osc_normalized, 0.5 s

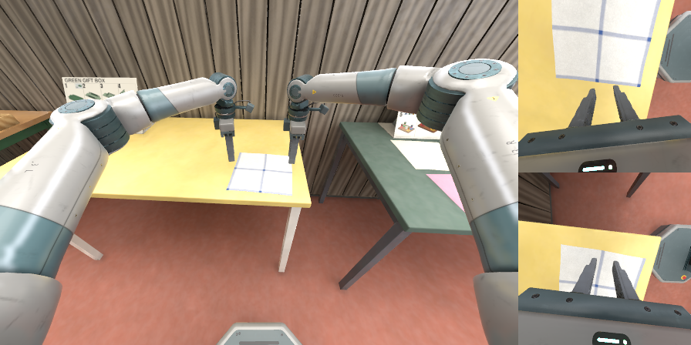R 704 -133 89, -1 -1 -100, -99 10 0, 36. L 718 112 92, 0 0 -100, -99 -14 0, 40. Base. Head 0 41. Camera 141 0 508, 75 0 -66, 0 -100 0

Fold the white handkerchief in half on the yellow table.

[0.012, 0.076, -0.110, 0.009, -0.009, -0.020, 0.43, 0.054, -0.113, -0.121, 0.002, 0.001, -0.269, 0.38, 0.000, 0.000, 0.000, 0.000, 0.000]
